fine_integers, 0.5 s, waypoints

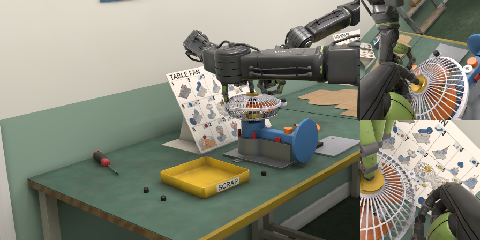R 511 -101 181, 0 0 -100, 100 -2 0, 1, tips 18 34 105, 18 57 107, 7 45 63, -10 43 56, -22 42 51. L 531 49 215, -6 -18 -98, 37 91 -19, 55, tips 15 1 124, 15 -94 125, 6 -44 74, -10 -41 66, -21 -39 59. Base. Camera -454 1348 557, 67 -70 -25, -73 -68 -5
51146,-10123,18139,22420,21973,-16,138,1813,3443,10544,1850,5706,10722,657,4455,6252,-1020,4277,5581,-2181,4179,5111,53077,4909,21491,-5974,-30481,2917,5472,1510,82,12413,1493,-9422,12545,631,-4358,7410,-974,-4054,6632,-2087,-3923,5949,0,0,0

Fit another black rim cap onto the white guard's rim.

51252,-10183,18651,22429,21977,-46,0,1908,4461,10108,2091,4486,10039,658,4458,6243,-1054,4226,5626,-2125,4135,5152,53230,5230,20211,-5958,-30557,2240,3976,1501,98,12409,1624,-7727,12688,632,-4360,7421,-977,-4054,6643,-2090,-3899,5889,0,3,-2
